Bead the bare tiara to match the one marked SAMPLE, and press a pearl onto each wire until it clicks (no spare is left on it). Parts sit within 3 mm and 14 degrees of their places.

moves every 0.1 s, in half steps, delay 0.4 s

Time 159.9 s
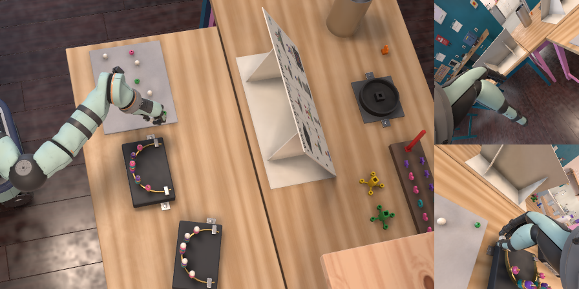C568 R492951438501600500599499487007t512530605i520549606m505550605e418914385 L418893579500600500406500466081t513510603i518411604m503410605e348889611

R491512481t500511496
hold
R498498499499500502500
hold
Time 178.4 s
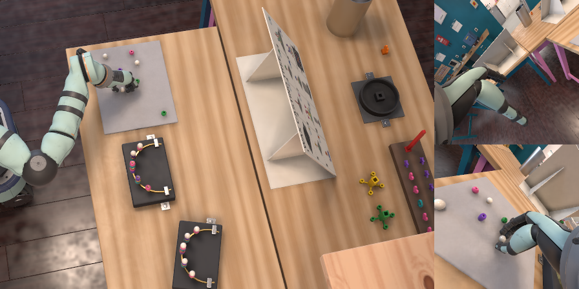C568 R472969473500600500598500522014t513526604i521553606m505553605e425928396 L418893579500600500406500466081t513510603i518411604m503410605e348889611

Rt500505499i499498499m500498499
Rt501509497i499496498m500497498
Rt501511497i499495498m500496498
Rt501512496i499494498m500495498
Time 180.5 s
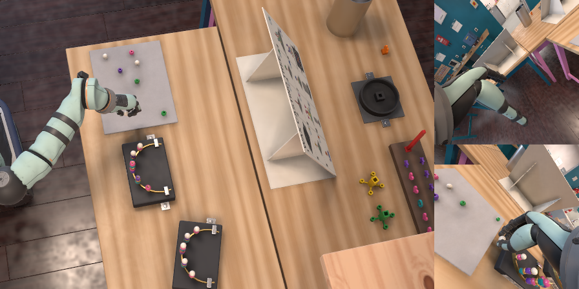C568 R477947440500600501598500522007t513529605i520548606m506549605e406906375 L418893579500600500406500466081t513510603i518411604m503410605e348889611

R508486423
R506500439
R504510464
R500514484
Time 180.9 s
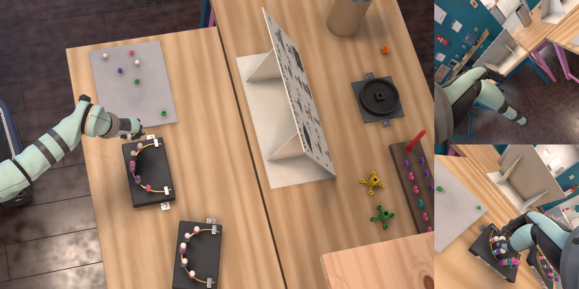C568 R480939420500600501598500522007t513529605i520548606m506549605e396896371 L418893579500600500406500466081t513510603i518411604m503410605e348889611

R497508495
hold
hold
hold
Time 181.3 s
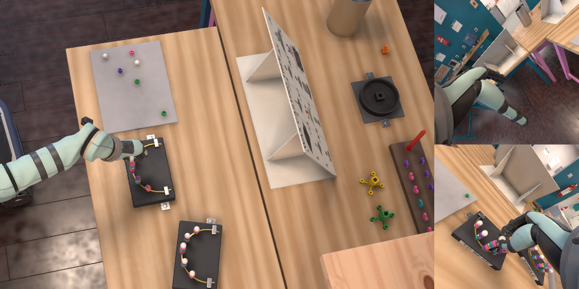C568 R482940409500600500598500522007t513529605i520548606m506549605e393893371 L418893579500600500406500466081t513510603i518411604m503410605e348889611

hold
hold
R497496503
hold
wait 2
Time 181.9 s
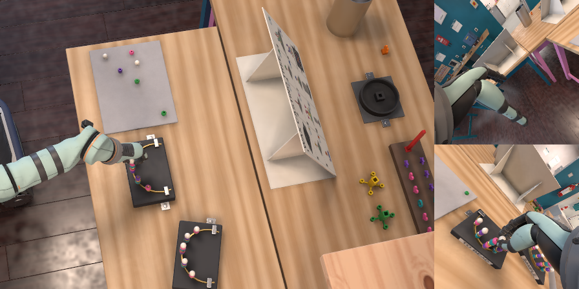C568 R482941408500600500598500522007t513529605i520548606m506549605e393893371 L418893579500600500406500466081t513510603i518411604m503410605e348889611

R498500499
R499502502
R498506501
R498506499t501508498i499496499m500496499
R498502499t500503499i500499499m500499499
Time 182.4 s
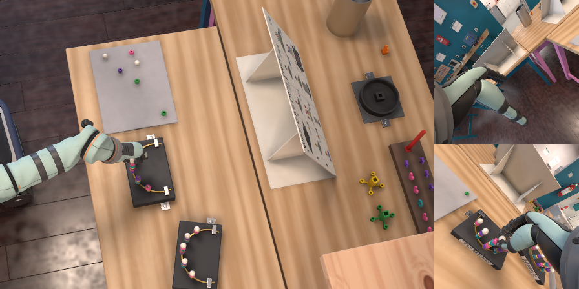C568 R482941409500600500598500522007t513529605i520548606m506549605e393893371 L418893579500600500406500466081t513510603i518411604m503410605e348889611

Rt500499500i500501500m500501500
R498498501i500502500m500502500
Rt500499500i500502500m500502500
Rt500498500i500503500m500503500
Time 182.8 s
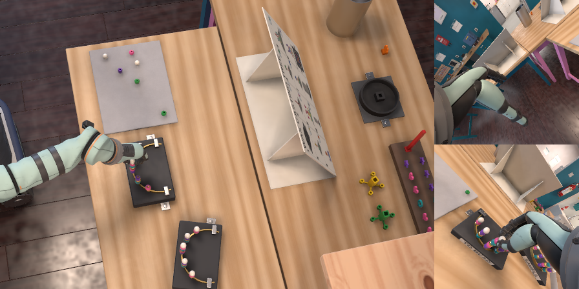C568 R482943409500600500598500522008t513528605i520548606m506549606e393894371 L418893579500600500406500466081t513510603i518411604m503410605e348889611

Rt500496500i500504500m500504500
hold
Rt500498500i500503500
Rt500500499
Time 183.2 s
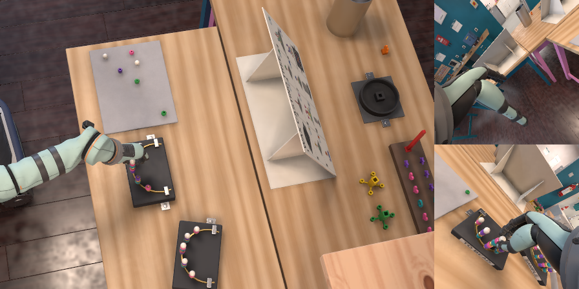C568 R482943409500600500598500522012t513526605i520550606m506551605e393894371 L418893579500600500406500466081t513510603i518411604m503410605e348889611

hold
Rt500501500
Rm500499500
hold
hold
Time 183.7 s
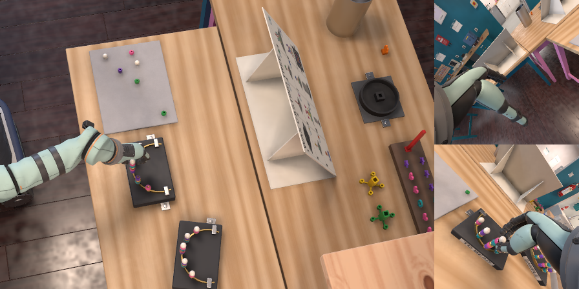C568 R482943409500600500598500522018t513524605i521554606m506555606e393894371 L418893579500600500406500466081t513510603i518411604m503410605e348889611

R496490499
R496484499
R496480499
R496478501
R496484501
hold
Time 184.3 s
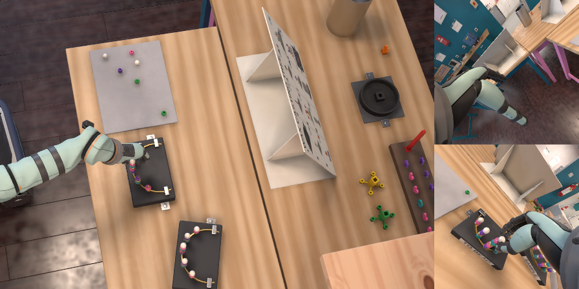C568 R482942409500600500598500522017t513524605i521554606m506554606e393894371 L418893579500600500406500466081t513510603i518411604m503410605e348889611

hold
Rt500504500i499496500m500496500
Rt500506500i499494500m500494500
Rt500506500i500494500
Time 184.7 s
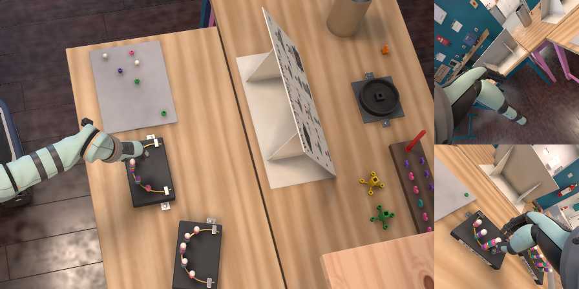C568 R482939409500600500598500522017t513524605i521554606m506554606e393893371 L418893579500600500406500466081t513510603i518411604m503410605e348889611

Rt500506500i500494500m500494500
Rt500506500i500494500m500494500
Rt500506500i500494500m500494500
R498498499t500504499i500497499m500497499
R498502499t501511496i499493497m499494497
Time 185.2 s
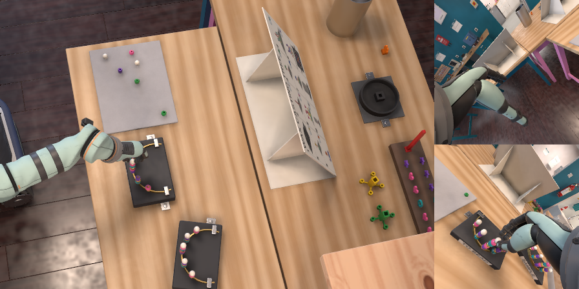C568 R482939409500600500598500522007t513530605i520549606m506548606e393893371 L418893579500600500406500466081t513510603i518411604m503410605e348889611

R498506501t501512496i498493497m499494497
R498508501t501515494i498493497m499493496
R496508499t501513496i499496498m500495498
R496512499t501511496i499497499
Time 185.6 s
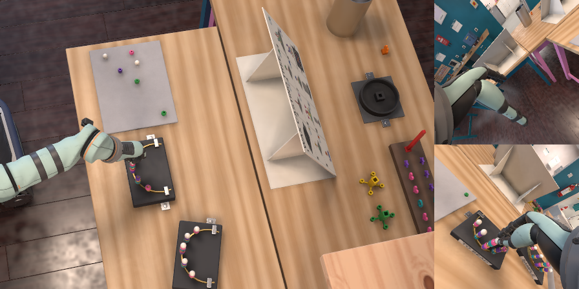C568 R482940409500600500598500522000t513535605i520543606m506543606e393893371 L418893579500600500406500466081t513510603i518411604m503410605e348889611

R498516499t501508498i500499500m500498500
R499518502
R499518502
R500520500i499497499
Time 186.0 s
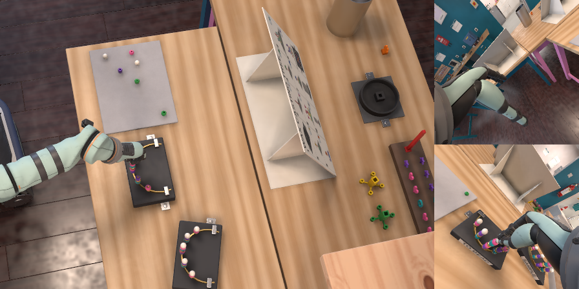C568 R482941408500600500598500522000t512536605i520540605m505540604e393893371 L418893579500600500406500466081t513510603i518411604m503410605e348889611

hold
hold
hold
R502506501
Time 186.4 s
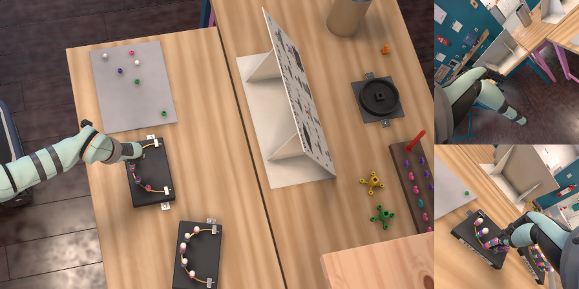C568 R482941408501600500598499522000t513536605i520541605m505539604e393894370 L418893579500600500406500466081t513510603i518411604m503410605e348889611

R501490502t501507497
R500476515t500502499i500501500m500504501
R497466528502498501500t500493500i500509501m500511501
R493472556501496498500t500487500i501515501m501515501
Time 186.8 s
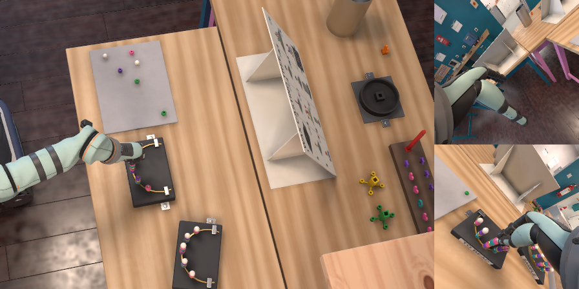C568 R482941408500600500598500522000t513536605i520541605m505539604e393894371 L418893579500600500406500466081t513510603i518411604m503410605e348889611

R493488581501494498500t500487500i501514500m500513500
R496502594500494500500i500509499e556544521
R499512597500494500500i499505499e564546532
R498518599500492500500
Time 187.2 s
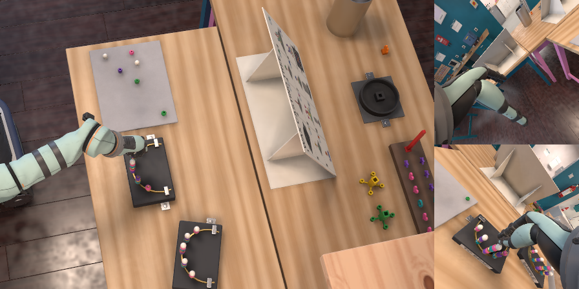C568 R482937416500600500597500523004t513531605i520546607m505549605e396896371 L418893579500600500406500465081t513510603i518411604m503410605e348889611

R496522598500492500500
R494522598501494498500
R495524596502494499500
R497526596502492501500
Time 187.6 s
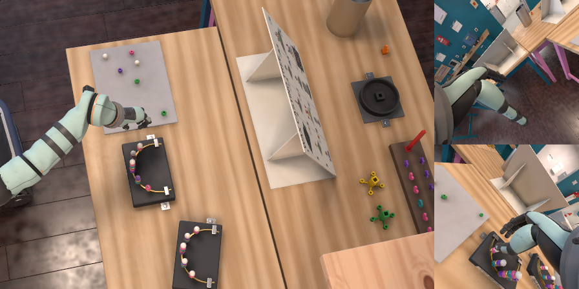C568 R482939437500600500596501528021t513523605i520556606m505556605e409906377 L419893579500600500406500466081t513510603i518411604m503410605e348889611

R497528595500492500500
R498530593501494498500
R496532592501494498500
R496532592500494500500
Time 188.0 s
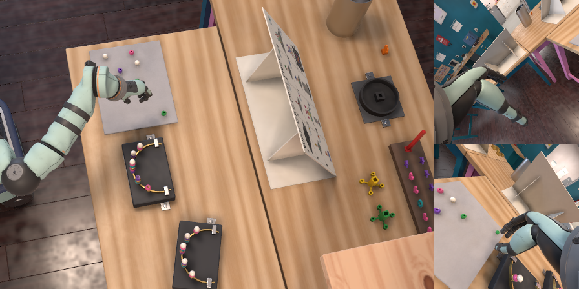C568 R482945459499600500594500533022t513522605i520556606m505556605e421915388 L418893579500600500406500465081t513510603i518411604m503410605e348889611

R497532588502494501500
R496532576502494499500
R496528561
R497524541501498498500
